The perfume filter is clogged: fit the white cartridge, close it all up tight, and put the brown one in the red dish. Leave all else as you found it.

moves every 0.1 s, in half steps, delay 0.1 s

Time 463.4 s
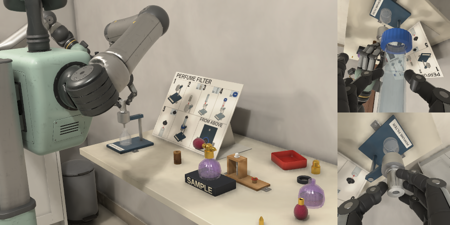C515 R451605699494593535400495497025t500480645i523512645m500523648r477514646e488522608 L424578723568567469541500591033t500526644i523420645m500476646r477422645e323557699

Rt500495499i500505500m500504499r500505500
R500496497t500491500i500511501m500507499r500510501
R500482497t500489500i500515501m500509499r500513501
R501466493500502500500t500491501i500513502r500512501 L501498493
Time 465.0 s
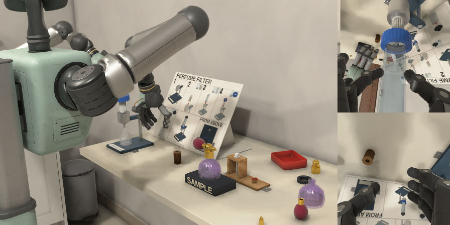C515 R488618653519594529419498559046t500468645i523531647m500531647r477531647e516522582 L448587699567567469541500591033t500526644i523420645m500476646r477422645e331563704

R546530442499524499500 L500546497
R529518464499514499500 L500536497
R514508483499508499500 L499520499
hold
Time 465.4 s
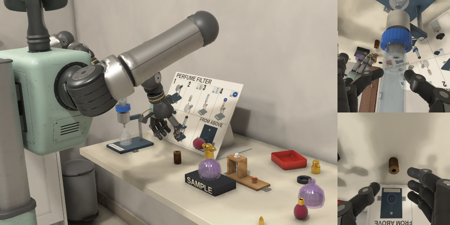C515 R497624643524594525429500571046t500468645i523531647m500531647r477531647e522526575 L448596699568567469541500591033t500526644i523420645m500476646r477422645e328564702

hold
hold
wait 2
R500498497 L501498496
hold
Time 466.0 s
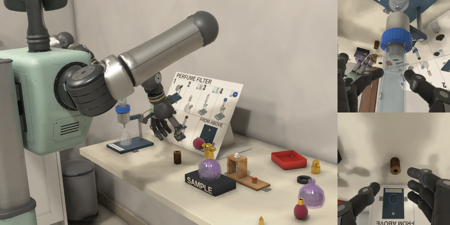C515 R497624642525594524430500572046t500468645i523531647m500531647r477531647e522526575 L448597699568567469541500591033t500526644i523420645m500476646r477422645e327563702

hold
hold
L500500497
L499504499
L497508497
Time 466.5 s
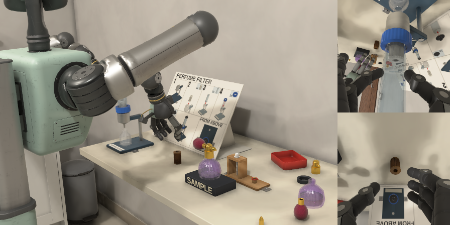C515 R497624642525594524430500571046t500468645i523531647m500531647r477531647e522526575 L448597699568567469541500591033t500526644i523420645m500476646r477422645e328564702

L497508497
L500508497
L500508497
L500506497
